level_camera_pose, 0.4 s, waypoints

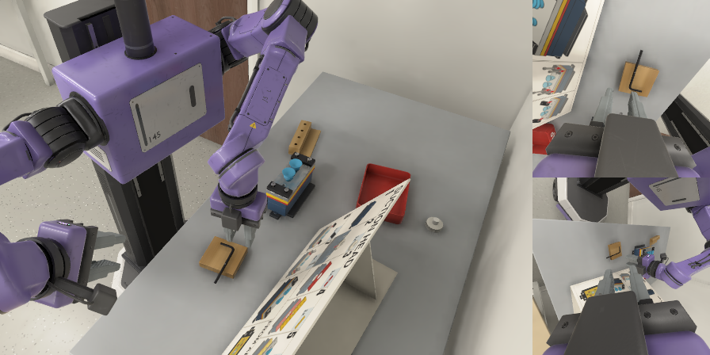R -218 532 362, 26 72 64, 19 -69 70, 30. L -42 714 526, 0 100 1, -95 0 33, 30. Base. Camera 808, 1 72 69, 100 -1 0
R445633340526572564519431570030 L489678382500600501405500533030 B500500500

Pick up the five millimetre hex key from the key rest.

R444633338527570566526429566030 L478684368500600500407500538030
